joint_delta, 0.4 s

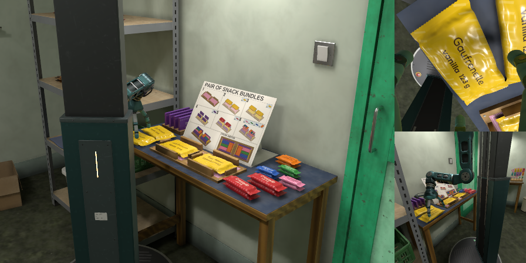R joints 28 -9 107 39 -104 84, 314 -52 59, 0 -3 -100, -24 -97 3, 146, tips 0 -81 153, 71 41 153, -70 40 153. Torso joints 777. Base. Camera -1532 -385 730, 94 2 -34, 2 -100 1

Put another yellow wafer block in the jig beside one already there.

R498510483516506516501t500500499i499500500m501500500 B500500500
